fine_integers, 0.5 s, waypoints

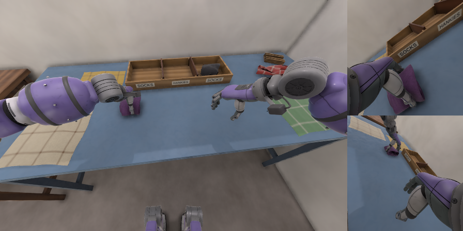R 451 -191 102, 0 0 -100, 70 72 0, 62, tips 15 8 125, 21 86 125, 4 86 126, -13 86 122. L 554 199 24, 0 0 -100, -99 -15 0, 81, tips 15 -1 126, 21 -95 127, 4 -100 126, -13 -99 122. Base. Head 0 54. Camera 179 0 452, 59 0 -81, 0 -100 0
45071,-19124,10216,-11779,-29110,50,6238,1497,823,12456,2079,8558,12540,400,8564,12551,-1271,8605,12157,55374,19935,2355,-23832,20433,23,8142,1456,-126,12647,2086,-9534,12728,387,-10003,12562,-1277,-9853,12159,0,0,0,-6,9426

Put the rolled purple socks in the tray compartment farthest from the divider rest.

45075,-19123,10216,-11780,-29110,49,6262,1503,819,12457,2074,8587,12537,403,8583,12553,-1268,8624,12158,55371,19837,2363,-23833,20435,26,7023,1507,-903,12720,2084,-9190,12753,389,-9679,12613,-1273,-9511,12155,-4,1,0,-18,9422
